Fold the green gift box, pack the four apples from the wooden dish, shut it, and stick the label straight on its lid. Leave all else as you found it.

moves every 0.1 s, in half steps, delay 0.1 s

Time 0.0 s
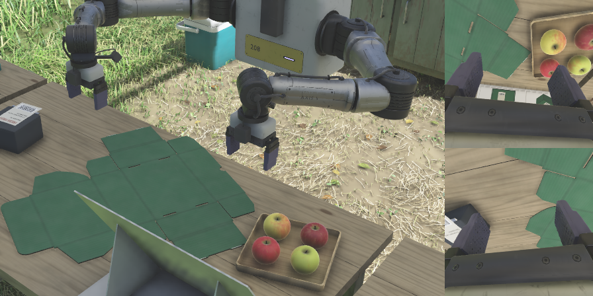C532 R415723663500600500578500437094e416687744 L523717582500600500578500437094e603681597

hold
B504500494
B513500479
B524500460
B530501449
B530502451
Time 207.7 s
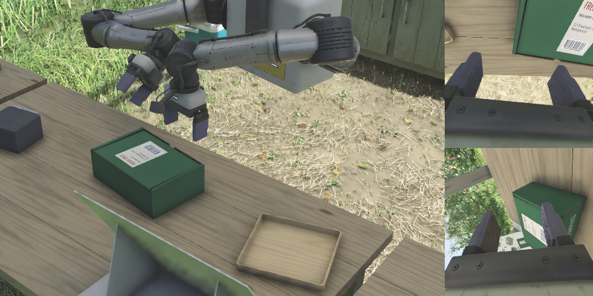C532 R442720663440560447545580540060e413704746 L484710603500600500432500573094e564647593

hold
hold
hold
hold
hold
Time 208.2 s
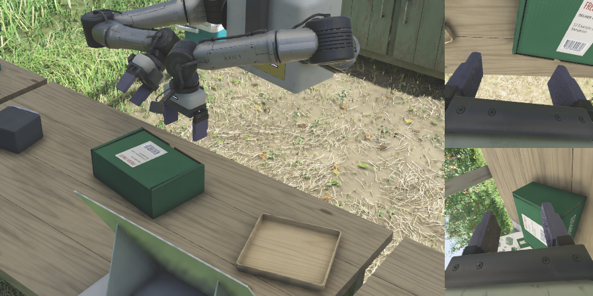C532 R442720663440560447545580540060e413704746 L484710603500600500432500573094e563647593

hold
hold
hold
hold
hold
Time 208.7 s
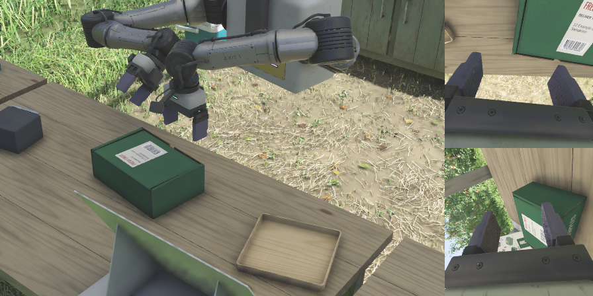C532 R442720663440560447545580540060e413704746 L484710603500600500432500573094e563647593

done
